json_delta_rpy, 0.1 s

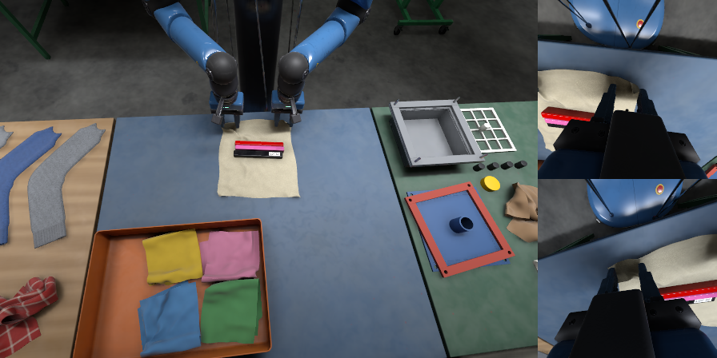R 254 -83 29, 0 0 -100, 1 100 0, 39. L 242 97 29, 0 0 -100, -1 100 0, 40. Base. Camera 738 10 704, -39 5 -92, 0 100 6

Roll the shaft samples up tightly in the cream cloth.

{"left": {"position": {"x": -0.1, "y": 0.4, "z": -0.3}, "rotation": {"roll": 0.0, "pitch": 0.0, "yaw": -0.3}}}
